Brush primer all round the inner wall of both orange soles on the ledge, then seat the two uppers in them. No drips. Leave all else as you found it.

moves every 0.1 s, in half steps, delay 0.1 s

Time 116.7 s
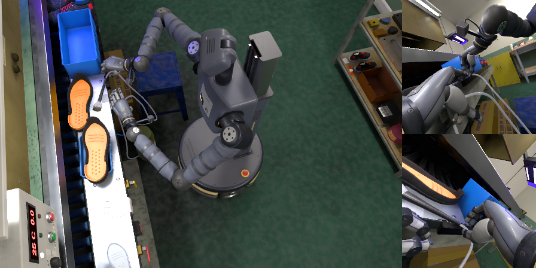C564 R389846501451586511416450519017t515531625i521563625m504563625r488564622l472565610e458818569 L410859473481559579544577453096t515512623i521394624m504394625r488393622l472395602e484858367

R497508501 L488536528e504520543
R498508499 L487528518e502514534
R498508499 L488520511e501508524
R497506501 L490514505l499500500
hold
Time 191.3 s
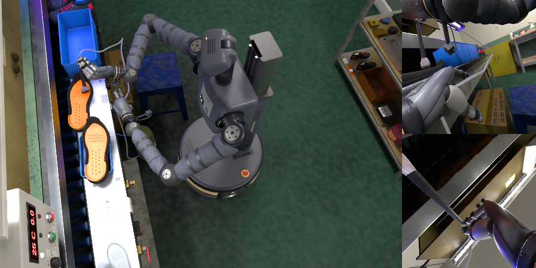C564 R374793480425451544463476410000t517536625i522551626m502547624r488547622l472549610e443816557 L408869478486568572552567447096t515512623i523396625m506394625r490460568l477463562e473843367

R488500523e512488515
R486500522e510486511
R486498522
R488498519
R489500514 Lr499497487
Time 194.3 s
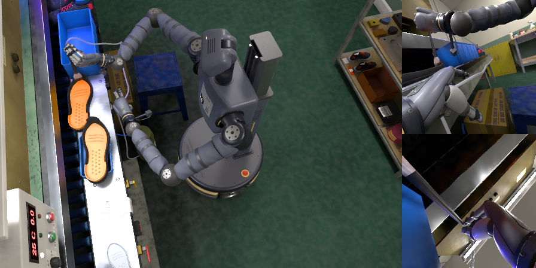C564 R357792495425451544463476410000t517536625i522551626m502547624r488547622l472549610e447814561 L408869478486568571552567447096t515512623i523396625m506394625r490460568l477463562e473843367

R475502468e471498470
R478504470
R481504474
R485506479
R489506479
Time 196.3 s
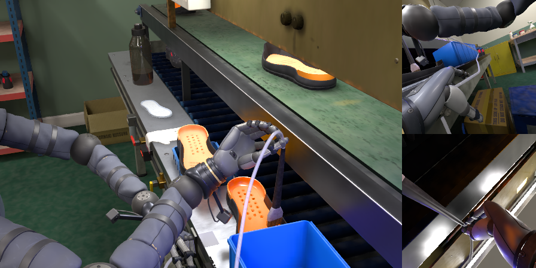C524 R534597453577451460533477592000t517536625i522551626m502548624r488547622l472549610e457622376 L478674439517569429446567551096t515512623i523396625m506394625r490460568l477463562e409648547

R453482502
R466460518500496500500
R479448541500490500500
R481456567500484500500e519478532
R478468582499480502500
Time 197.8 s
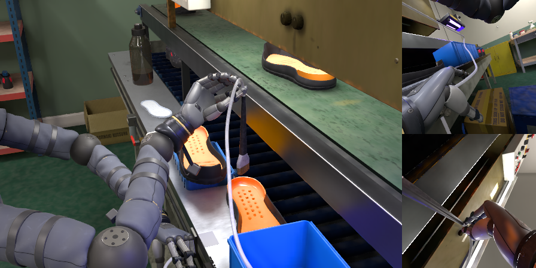C524 R517580482584450480510477597000t517536625i522551626m502547624r488547622l472549610e463615389 L478674439517568429446567551096t515512623i523396625m506394625r490460568l477463562e409648547

hold
hold
Ll502493495
hold
hold
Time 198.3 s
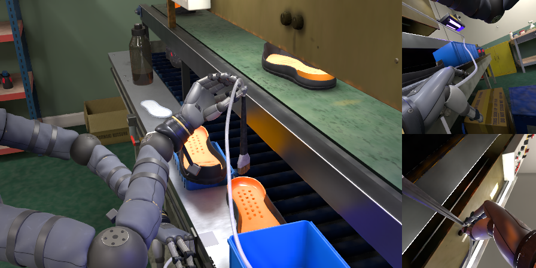C524 R517580482584450480510477597000t517536625i522551626m502547624r488547622l472549610e463615389 L478674439517568429446567551096t515512623i523396625m506394625r490460568l477463562e409648547

hold
hold
hold
hold
hold
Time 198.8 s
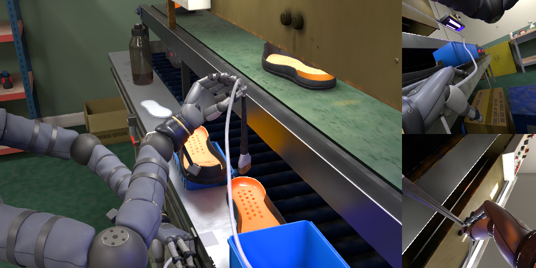C524 R517580482584450480510477597000t517536625i522551626m502547624r488547622l472549610e463615389 L478674439517569429446567551096t515512623i523396625m506394625r490460568l477463562e409648547

hold
hold
hold
hold
hold
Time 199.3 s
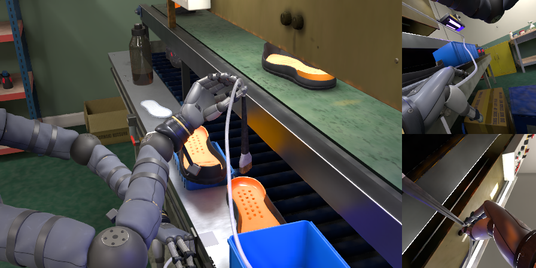C524 R517580482584450480510477597000t517536625i522551626m502547624r488547622l472549610e463615389 L478674439517569429446567551096t515512623i523396625m506394625r490460568l477463562e409648547

hold
hold
hold
hold
hold
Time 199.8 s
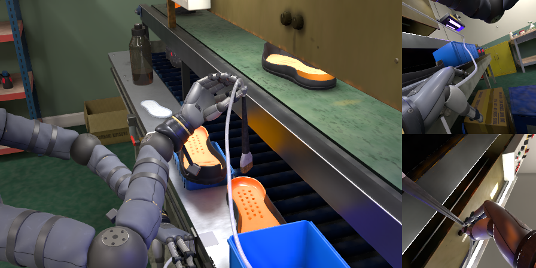C524 R517580482584450480510477597000t517536625i522551626m502547624r488547622l472549610e463615389 L478674439517569429446567551096t515512623i523396625m506394625r490460568l477463562e409648547

Lr498496488
hold
hold
hold
hold
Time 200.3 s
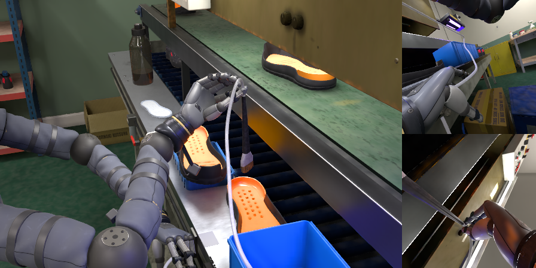C524 R517580482584450480510477597000t517536625i522551626m502547624r488547622l472549610e463615389 L478674439517569429446567551096t515512623i523396625m506394625r490460568l477463562e409648547

hold
hold
hold
Ll502494494
hold
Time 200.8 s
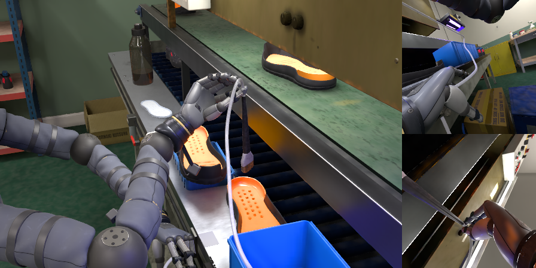C524 R517580482584450480510477597000t517536625i522551626m502547624r488547622l472549610e463615389 L478674439517569429446567551096t515512623i523396625m506394625r490460568l477463562e409648547

hold
hold
hold
hold
hold
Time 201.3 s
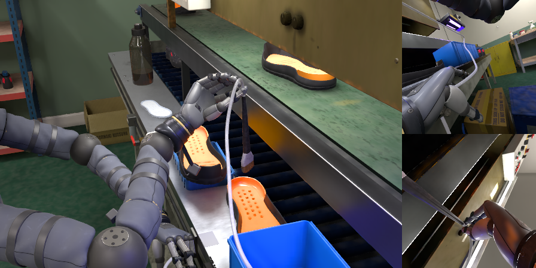C524 R517580482584450480510477597000t517536625i522551626m502547624r488547622l472549610e463615389 L478674439517568429446567551096t515512623i523396625m506394625r490460568l477463562e409648547

R499500502
R482488509501502498500
R462474520502502497500
R445464535501504496500 Ll502493495
R437464546501504496500
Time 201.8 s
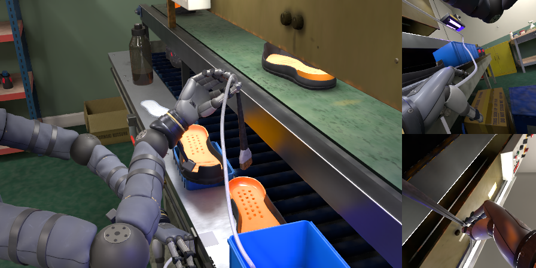C524 R513578484584449479510476597000t517536625i522551626m502547624r488547622l472549610e464615391 L478674439517568429446567551096t515512623i523396625m506394625r490460568l477463562e409648547

R444480561e511486568
R458498573e509494576
R467506577e504500583
R471510577499498502500e500502578
R470512579498498503500e496500577
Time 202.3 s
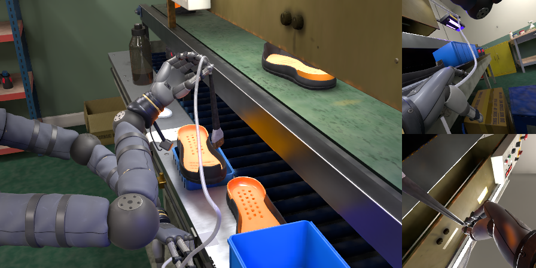C524 R499573501582448477511476596000t517536625i522551626m502548624r488547622l472549610e466613411 L478674439517568429446567551096t515512623i523396625m506394625r490460568l478463562e409648547

R470512579498498503500e491498581
R470512579498498503500
R473512576498496503500
R478510565
R482508548499498502500
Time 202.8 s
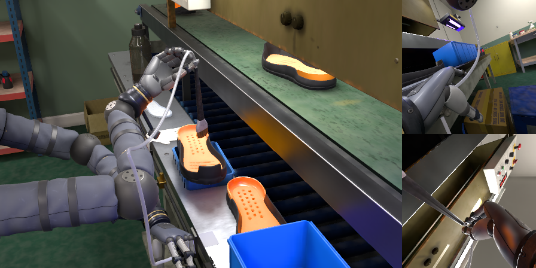C524 R490576523584450480510478597000t517536625i522551626m502548624r488547622l472549610e464613432 L478674439517569429446567551096t515512623i523396625m506394625r490460568l478463562e409648547

R490504525
hold
R504500498
hold
hold
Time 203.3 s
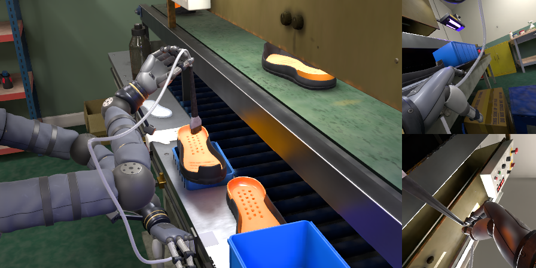C524 R487577530584450480510478597000t517536625i522551626m502548624r488547622l472549610e462614439 L478674439517569429446567551096t515512623i523396625m506394625r490460568l478463562e409648547

hold
hold
hold
hold
hold
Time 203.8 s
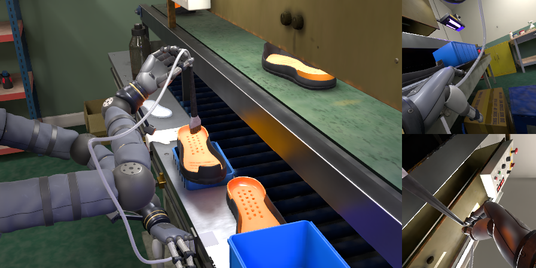C524 R487577530584450480509478597000t517536625i522551626m502548624r488547622l472549610e462614439 L478674439517569429446567551096t515512623i523396625m506394625r490460568l478463562e409648547

hold
hold
hold
Ll502494494
hold
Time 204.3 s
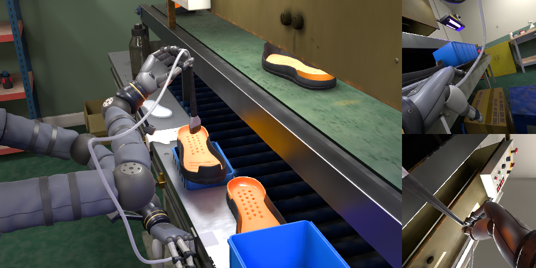C524 R487577530584450480509478597000t517536625i522551626m502548624r488547622l472549610e462614439 L478674439517569429446566551096t515512623i523396625m506394625r490460568l478463562e409648547

hold
hold
hold
hold
hold
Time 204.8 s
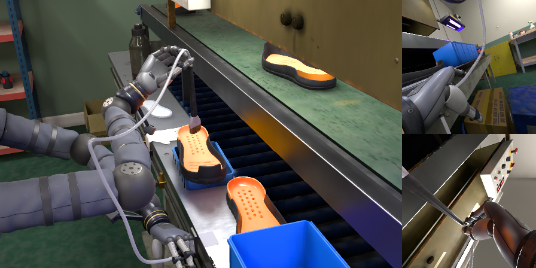C524 R487577530584450480509478597000t517536625i522551626m502548624r488547622l472549610e462614439 L478674439517568429446567551096t515512623i523396625m506394625r490460568l478463562e409648547

hold
hold
hold
hold
Ll502493495
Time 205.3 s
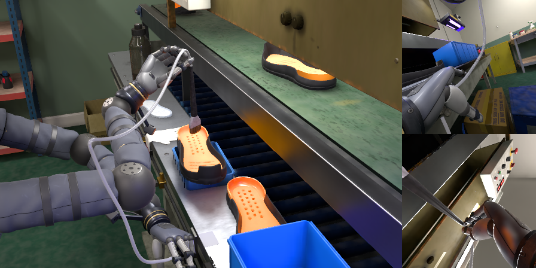C524 R487577530584450480509478597000t517536625i522551626m502548624r488547622l472549610e462614439 L478674439517568429446567551096t515512623i523396625m506394625r490460568l478463562e409648547

hold
hold
hold
hold
hold
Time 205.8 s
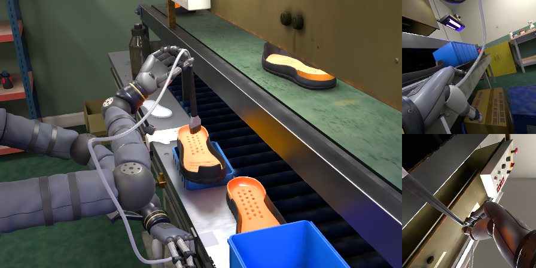C524 R487577530584450480509478597000t517536625i522551626m502548624r488547622l472549610e462614439 L478674439517569429446567551096t515512623i523396625m506394625r490460568l478463562e409648547

hold
hold
hold
hold
hold
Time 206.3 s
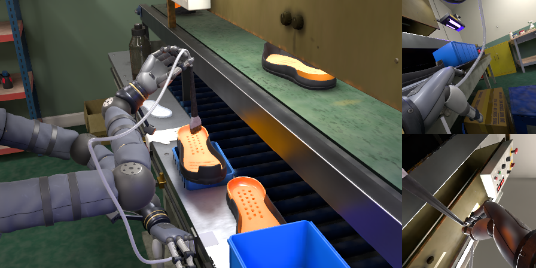C524 R487577530584450480509478597000t517536625i522551626m502548624r488547622l472549610e462614439 L478674439517569429446566551096t515512623i523396625m506394625r490460568l478463562e409648547

hold
hold
hold
hold
hold
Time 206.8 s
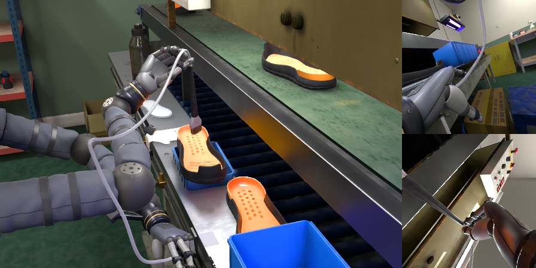C524 R487577530584450480509478597000t517536625i522551626m502548624r488547622l472549610e462614439 L478674439517569429446566551096t515512623i523396625m506394625r490460568l478463562e409648547

hold
hold
hold
hold
hold
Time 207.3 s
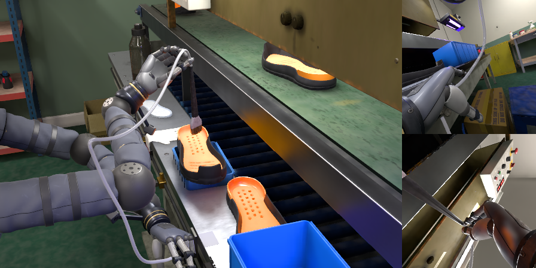C524 R487577530584450480509478597000t517536625i522551626m502548624r488547622l472549610e462614439 L478674439517569429446566551096t515512623i523396625m506394625r490460568l478463562e409648547

hold
hold
Ll502494494
R501500506500498500500 L504504498495504504500
R496500517500496500500e495494514 L505502496491504496500
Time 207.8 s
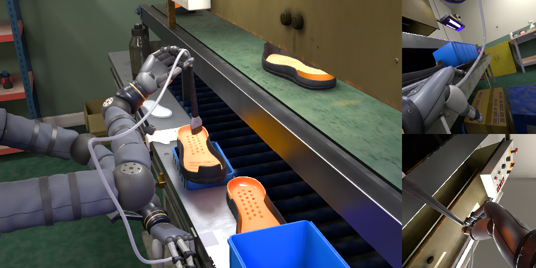C524 R487577530584450481509478597000t517536625i522551626m502548624r488547622l472549610e461614439 L478674439517568429446567551096t515512623i523396625m506394625r490460568l478463562e408649547

R492502529500494500500e494492515 L505502496487504491500
R488502538498490499500 L506502495486504488500r498496489l502493495
R486506541497490501500 L506502495485504487500
R488514538497490501500 L506502495484504484500l501492495
R494522527498492499500 L506502495484502484500
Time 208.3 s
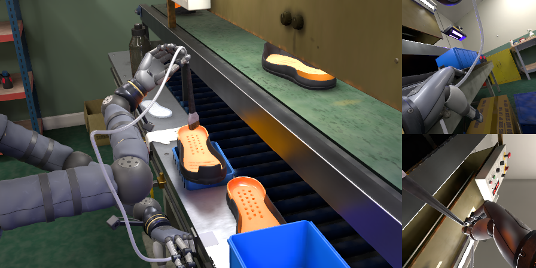C524 R484578539585450487502479598000t517536625i522551626m502548624r488547622l472549610e459613445 L480673438525557422456579544096t515512623i523396625m506394625r491461567l478464561e400664538

R499526512 L506502495484502484500
R501526503 L506502495485502483500r497495491
R500526500 L508502496485502483500e483526454
R500526500 L506502495484502484500r496495491l502492495e491516460
R496520499 L506502495482502483500e496510463
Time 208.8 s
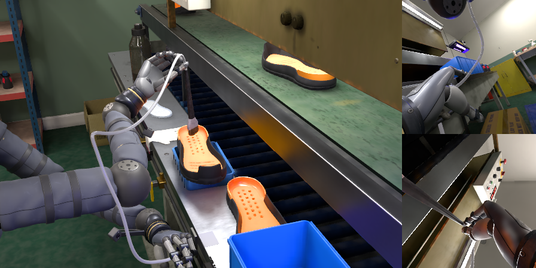C524 R483585542585449490500479598000t517536625i522551626m502548624r488547622l472549610e458617445 L481671437533543416470589534096t515512623i523396625m506394625r491461566l478464562e394672528

R490512500 L506502495484502482500r496495492e500506464
R486506500 L506502495484502482500r496494492l501492495e504502466
R486502500 L506500495484502482500e508496467
R486502500 L506500495484502482500e513494467
R486502500 L506500495482504483500e517490468
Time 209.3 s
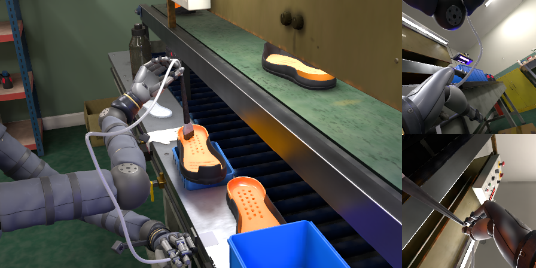C524 R479587542585449490499479598000t517536625i522551626m502548624r488547622l472549610e458619447 L482670437539526412487596523096t515512623i523396625m506394625r491461567l478463563e394673522

R486502500 L506500495484504484500e521486469
R487502501 L508500496487502487500l501493494e518484474
R490502500 L508502496493502495500
R493502503 L505504496498504503500r496494492
R498502506 L505504496500504507500l502493493
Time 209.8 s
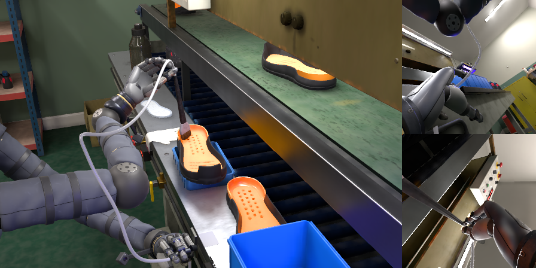C524 R475587543585449490499479598000t517536625i522551626m502548624r488547622l472549610e457619448 L482668436542515410497599515096t515512623i523396625m506394625r490461567l477463563e396671519

R501502516 L505504496501504506500
R500500532e485492529
R498500542e480492537 L505504496
R496502545e476490542
R500502543e476494539
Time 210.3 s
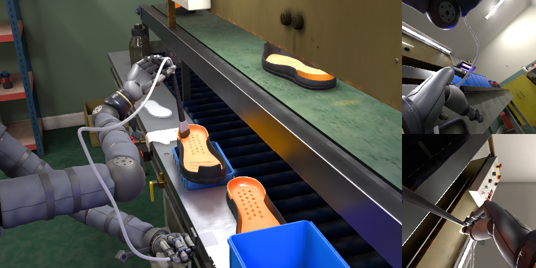C524 R474587549585449489500479598000t517536625i522551626m502548624r488547622l472549610e454618454 L482669437541517411495598517096t515512623i523396625m506394625r490460568l478463563e396672520

R505500539 Lr497495491
R512500535
R522502527
R534500518
R545500509
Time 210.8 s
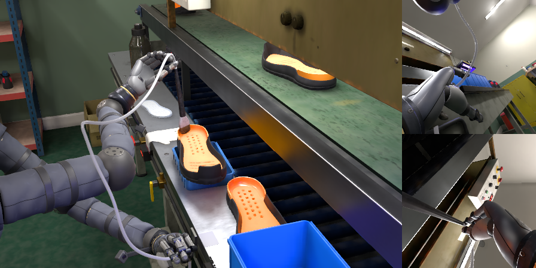C524 R477588560585449489500479598000t517536625i522551626m502548624r488547622l472549610e448617463 L482669437541517410495598517096t515512623i523396625m506394625r490460568l478463563e396672520

R551502496
R554502478 Lr497495490
R548502469
R531502468
R520502467e523494467 Ll502494492
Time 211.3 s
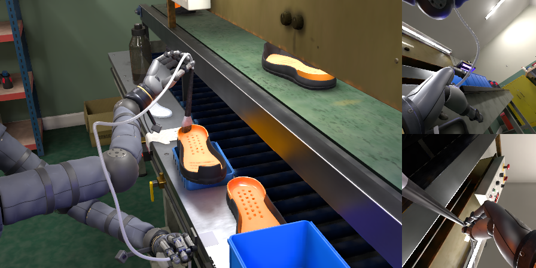C524 R489587556585449489500479598000t517536625i522551626m502548624r488547622l472549610e452617457 L482669437541517410495598517096t515512623i523396625m506394625r490460568l478463563e396672520

R519500462
R518500464
R514500473
R507500483
hold
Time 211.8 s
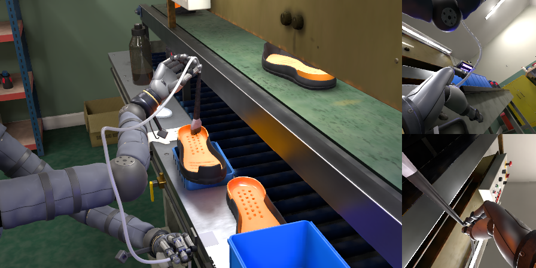C524 R493587548585449490499479598000t517536625i522551626m502548624r488547622l472549610e457616449 L482669437541517410495598517096t515512623i523396625m506394625r490461568l478464562e396672520

hold
hold
hold
R507500486500502500500
R510500471500506500500
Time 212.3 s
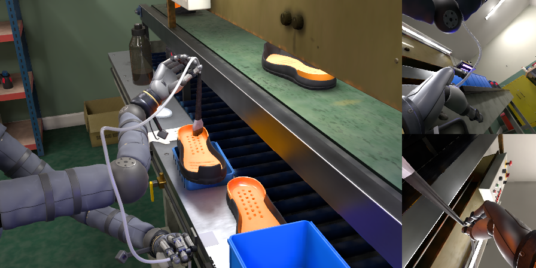C524 R492587547585449490499479598000t517536625i522551626m502548624r488547622l472549610e457617449 L482669437541517410495599516096t515512623i523396625m506394625r490461568l478464562e396672520

R512502465499506502500
R511502466499504502500
R510500464500506500500
R512502462500506500500 Ll502493493
R509502470500506500500e508498481
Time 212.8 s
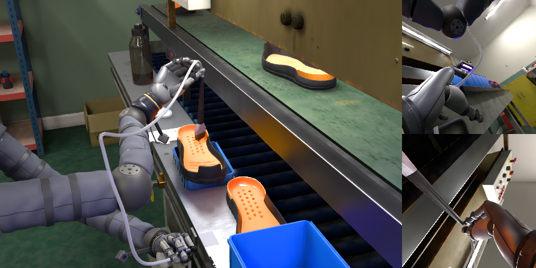C524 R495587539585449485504480598000t517536625i522551626m502548624r488547622l472549610e460618442 L482669437541517410495599516096t515512623i523396625m506394625r490461568l478464562e396672520

R508502474e506496487
R509504470502504501500e507502478
R511504459502506501500e509502472
R512504465500506500500
R512504475500506500500
